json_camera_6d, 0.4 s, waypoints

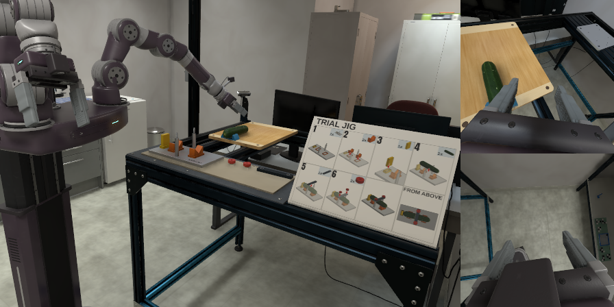R -327 -65 645, 26 96 -6, -49 8 -87, 94. L 50 -203 1631, 69 54 47, 38 28 -88, 70. Base. Camera 477, 4 -95 -31
{"right": {"position": [-0.327, -0.065, 0.645], "rotation": [0.832, -0.261, -0.490, -0.488, 0.076, -0.870], "gripper": 0.094}, "left": {"position": [0.050, -0.203, 1.631], "rotation": [0.612, -0.791, 0.012, 0.378, 0.280, -0.882], "gripper": 0.070}, "base": [0.000, 0.000, 0.000]}

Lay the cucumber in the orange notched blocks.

{"right": {"position": [-0.327, -0.065, 0.645], "rotation": [0.832, -0.261, -0.489, -0.488, 0.075, -0.870], "gripper": 0.094}, "left": {"position": [0.017, -0.203, 1.673], "rotation": [0.512, -0.806, 0.297, 0.739, 0.237, -0.630], "gripper": 0.070}, "base": [0.000, 0.000, 0.000]}
